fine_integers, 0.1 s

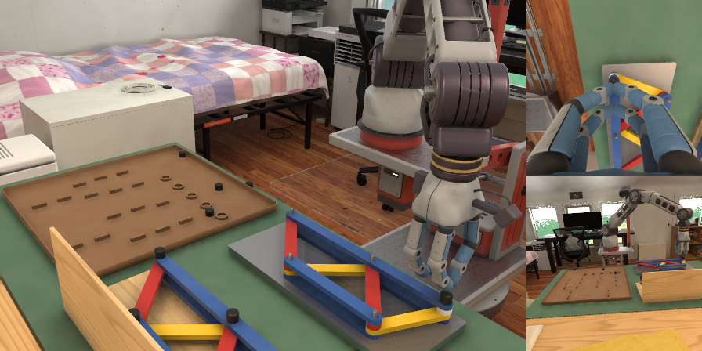R 815 480 86, 0 1 -100, 100 -1 0, 0, tips 18 -6 147, 18 5 147, -18 6 146, -18 -6 146. Base. Camera 1381 802 508, -57 -71 -42, -78 62 1
81450,48023,8589,-22271,-22058,-40,0,1848,-571,14695,1842,518,14698,-1842,558,14613,-1842,-565,14609,0,0,0

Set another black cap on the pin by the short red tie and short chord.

81481,47481,8637,-22288,-22172,12,0,1848,-624,14498,1842,268,14348,-1842,461,14364,-1842,-465,14361,-1,0,0
